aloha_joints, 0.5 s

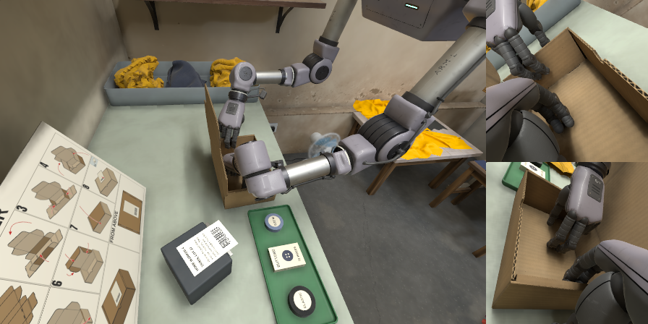R joints 5 -2 87 -150 72 116, 458 -63 51, 3 -1 -100, 51 86 0, 43, tips 15 19 124, 23 74 125, 5 82 126, -11 41 73, -27 38 59. L joints 18 3 62 -140 82 84, 475 92 17, 1 0 -100, -3 100 0, 54, tips 15 -8 124, 23 -76 125, 5 -78 125, -11 -40 64, -27 -38 57. Torso joints 530. Base. Camera 628 547 566, -23 -67 -70, -96 26 7
[0.313, 0.048, 1.089, -2.443, 1.425, 1.472, 0.56, 0.015, -0.008, 0.124, 0.023, -0.076, 0.125, 0.005, -0.078, 0.125, -0.011, -0.040, 0.064, -0.027, -0.038, 0.057, 0.088, -0.033, 1.512, -2.612, 1.264, 2.018, 0.45, 0.015, 0.019, 0.124, 0.023, 0.074, 0.125, 0.005, 0.082, 0.126, -0.011, 0.041, 0.073, -0.027, 0.038, 0.059, 0.530, 0.000, 0.000, 0.000]

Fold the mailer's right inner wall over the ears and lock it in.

[0.297, 0.048, 1.057, -2.435, 1.400, 1.444, 0.54, 0.015, -0.014, 0.125, 0.024, -0.080, 0.125, 0.005, -0.081, 0.126, -0.011, -0.041, 0.065, -0.027, -0.038, 0.058, 0.096, -0.035, 1.529, -2.610, 1.321, 2.025, 0.42, 0.015, 0.020, 0.124, 0.023, 0.075, 0.125, 0.005, 0.075, 0.125, -0.012, 0.041, 0.069, -0.027, 0.038, 0.058, 0.530, 0.000, 0.000, 0.001]
